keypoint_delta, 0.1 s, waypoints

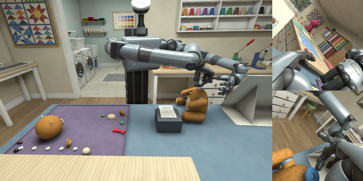R 360 288 672, 9 99 -6, 91 -6 41, 13, tips 18 26 109, 26 64 110, 6 45 63, -14 43 57. L 417 262 677, -100 0 10, 10 0 100, 96, tips 17 31 112, 31 -123 112, 6 -124 114, -20 -124 110. Base. Camera 469, -1 42 91, 100 2 0

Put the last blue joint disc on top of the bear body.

R502504501509499504486501494t502510495i499489495m500500501r500500500 L500500500501500500500501500t500499500i500500500m500500499r500500500 B500500500
